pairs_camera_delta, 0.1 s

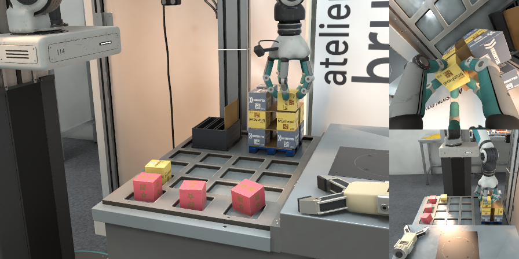R 247 -98 1278, 4 96 28, 39 -28 88, 49, tips 0 -34 147, 30 -9 147, 18 26 146, -18 26 146, -30 -9 147. Base. Camera 446, -4 -96 -28

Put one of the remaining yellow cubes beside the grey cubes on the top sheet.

position x=+0 y=+2 z=+1 rotation rx=-0.1 ry=-0.4 rz=-0.1 grip=+1 thumb thumb_x=+0 thumb_y=+0 thumb_z=+0 index index_x=+0 index_y=+0 index_z=+0 middle middle_x=+0 middle_y=+0 middle_z=+0 ring ring_x=+0 ring_y=+1 ring_z=+0 little little_x=+0 little_y=+0 little_z=+0 | base forward=+0 left=+0 turn_left=+0.0
